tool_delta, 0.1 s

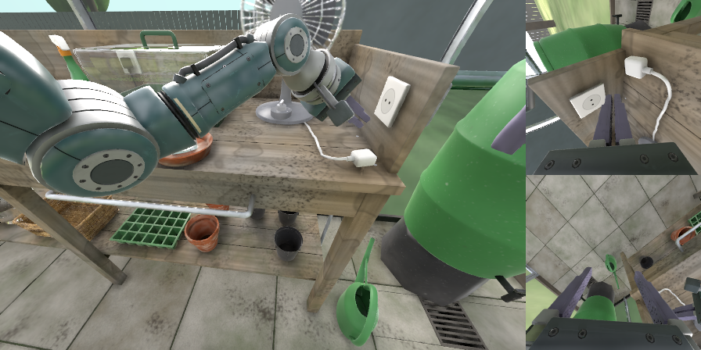R 192 52 72, 0 100 0, -62 0 79, 80. L 197 142 355, 77 54 35, -58 82 1, 4. Camera 242, 0 63 78, 100 0 0

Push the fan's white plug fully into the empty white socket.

R500500500 L526502499468497508540
